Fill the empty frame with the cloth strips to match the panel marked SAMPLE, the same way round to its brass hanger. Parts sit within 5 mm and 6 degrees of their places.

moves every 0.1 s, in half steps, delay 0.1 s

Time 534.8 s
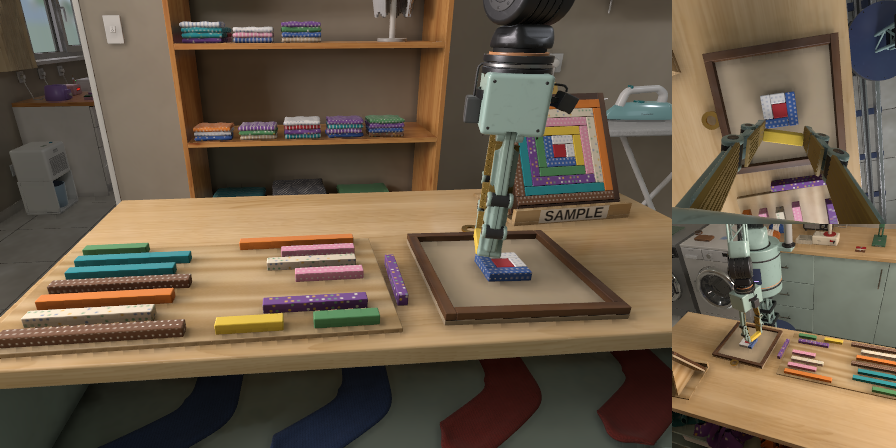C523 R570568409498600500485500401068e597382355

R583520508500470496500
R551518505500482496500
R523512503500492496500
R506506501
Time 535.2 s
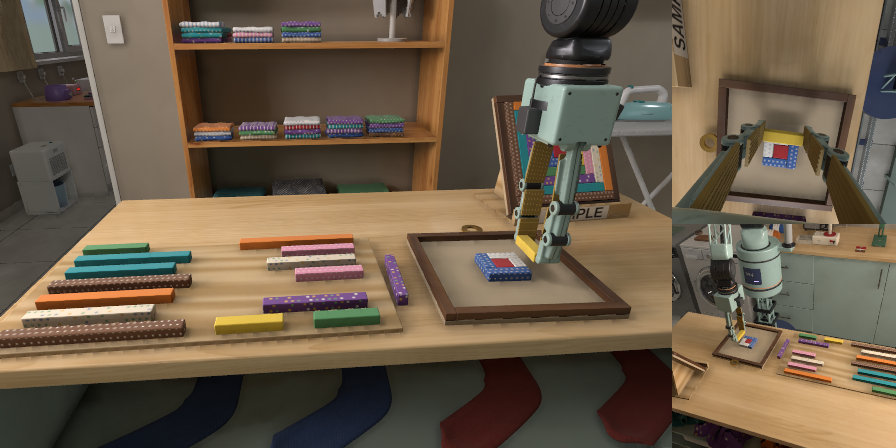C523 R586572410499600500504500400068e604383358

hold
hold
R497510501
R497520501
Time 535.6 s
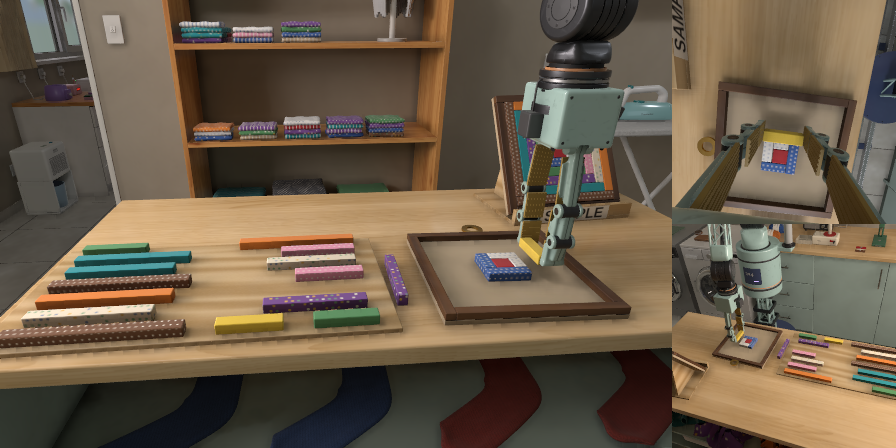C523 R586573410500600500504500400068e603384359

R497526501
R497524501
R496520500502500501500
R496516500
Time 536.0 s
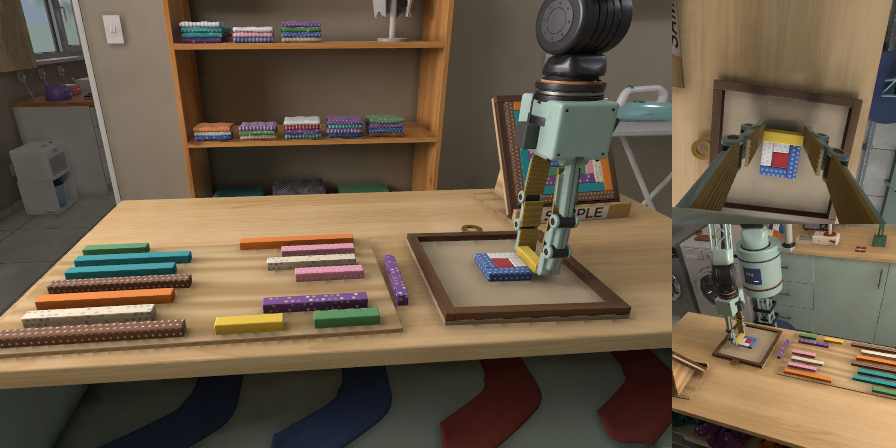C523 R585578410500600500504499400068e602388362

R498508499
R500504500500500500510
R500502500500500500508
hold
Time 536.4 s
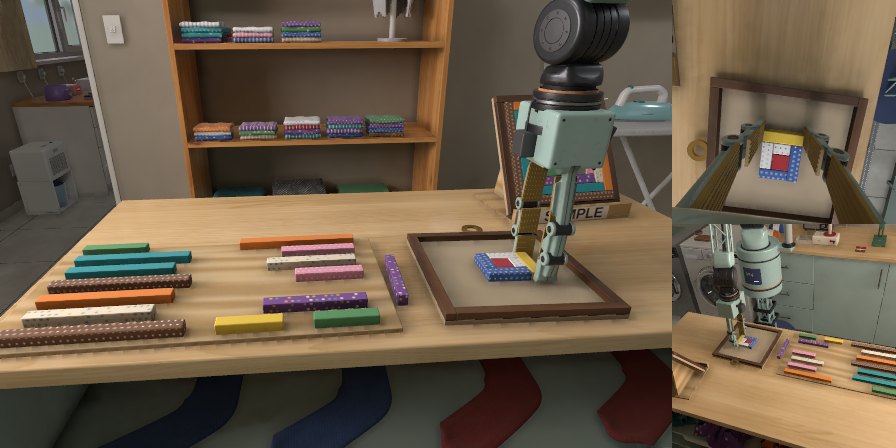C523 R585580410500600500504500400068e601388362

hold
hold
hold
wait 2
R500488500
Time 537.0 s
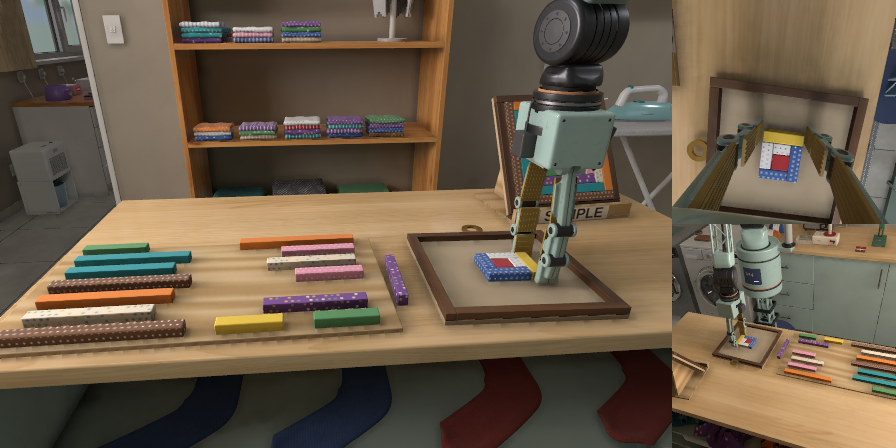C523 R585580410500600500504500400076e601389362

R498474499
R493460496500502500500
R480456495500508500523
R448462483498520499500
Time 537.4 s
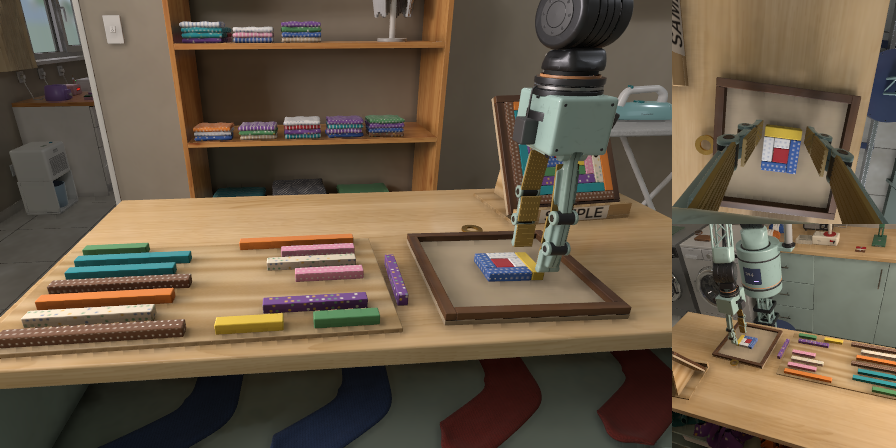C523 R583572409500600501502501400077e602383358

R413470472498534499500
R390484465500542500500
R383492461500544500500
R381496460499546502500
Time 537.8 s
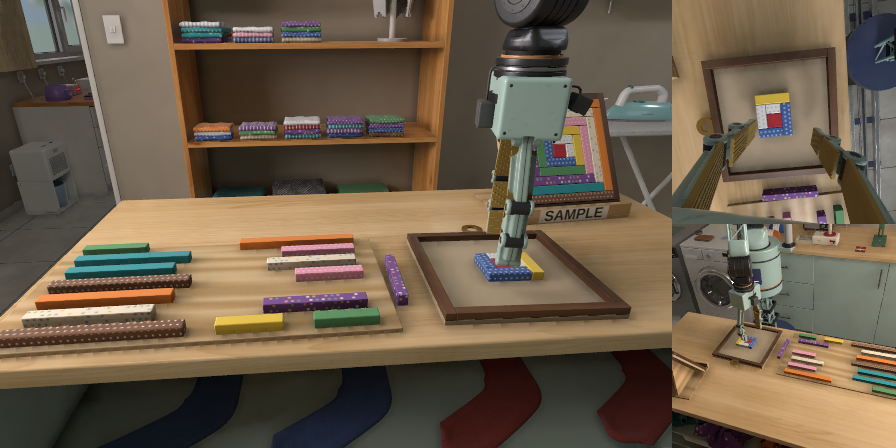C523 R562568402501600501473501404099e588381350

R381500460499546502500
R381502460498546504500
R379502460498546504500
R381500461498546504500
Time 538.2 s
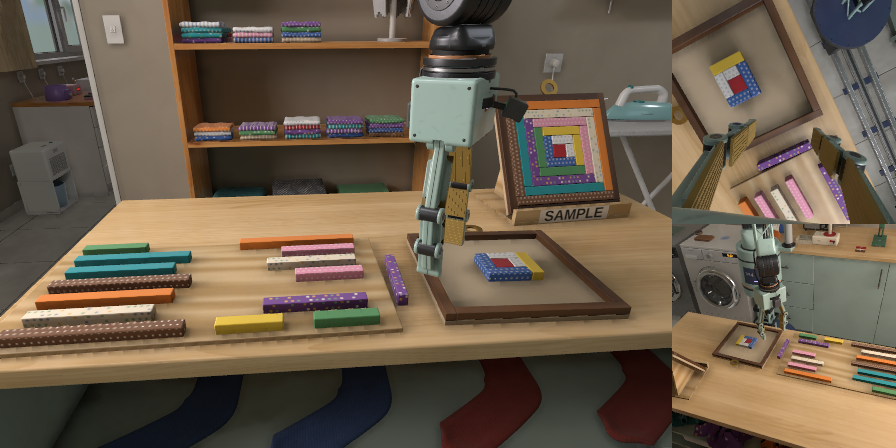C523 R536568394502600500441501419099e572384342

R381500460500546504500
R380502462500544504500
R381502460500544504500
R381502460498546504500
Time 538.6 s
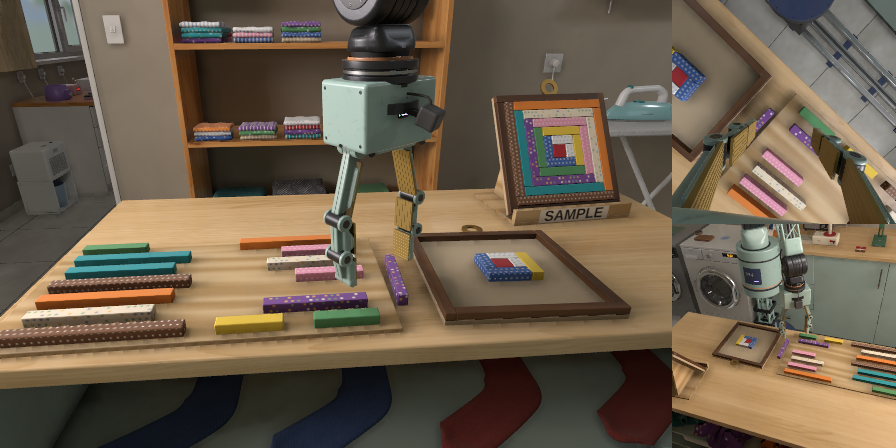C523 R511568386502600500417502444099e557388335

R381504461498546504500
R380510462500546504500
R385516462500544504500
R400518468500538504500
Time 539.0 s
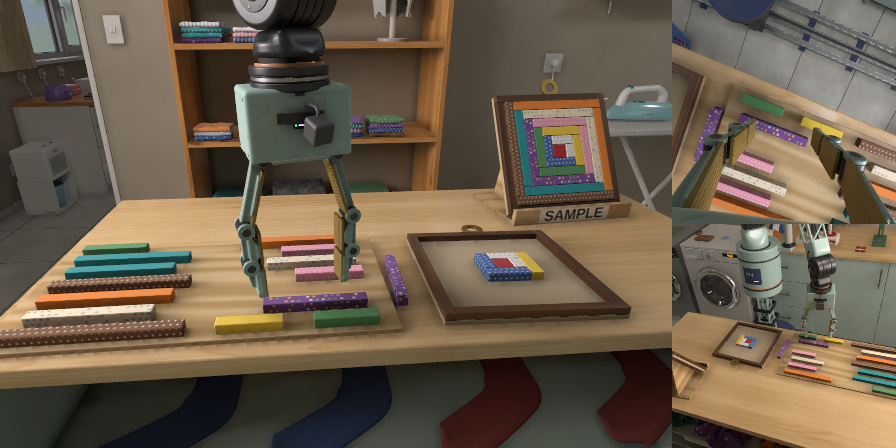C523 R485569377502600500403502476099e543395328

R423520475500530504500
R452514485500518504500
R479510494
R496504500500500504500
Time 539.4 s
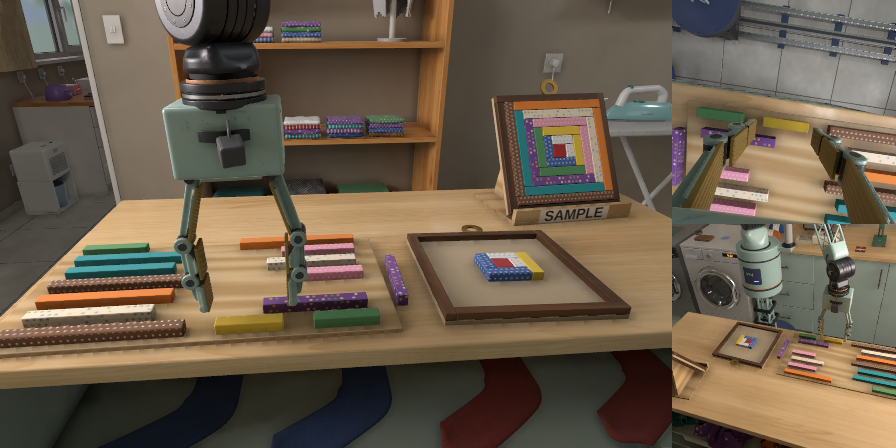C523 R473572373502600500400502491099e535401325

R500502500
hold
hold
R502508501
